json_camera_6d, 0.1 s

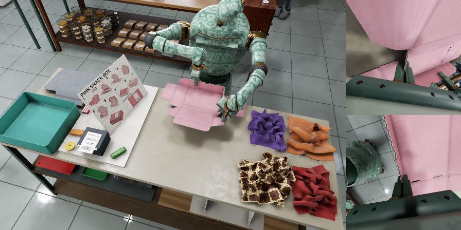R 145 -196 1527, 1 67 74, -32 70 -63, 2. L 272 -23 1405, -20 19 96, -74 -67 -2, 3. Base. Camera 1927, 0 -62 -78
{"right": {"position": [0.145, -0.196, 1.527], "rotation": [0.948, 0.229, -0.219, -0.317, 0.705, -0.635], "gripper": 0.002}, "left": {"position": [0.272, -0.023, 1.405], "rotation": [-0.645, 0.713, -0.275, -0.738, -0.675, -0.020], "gripper": 0.003}, "base": [0.000, 0.000, 0.000]}

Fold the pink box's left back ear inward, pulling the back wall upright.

{"right": {"position": [0.144, -0.196, 1.528], "rotation": [0.948, 0.230, -0.220, -0.319, 0.710, -0.628], "gripper": 0.000}, "left": {"position": [0.274, -0.021, 1.406], "rotation": [-0.649, 0.711, -0.271, -0.737, -0.676, -0.009], "gripper": 0.000}, "base": [0.000, 0.000, 0.000]}
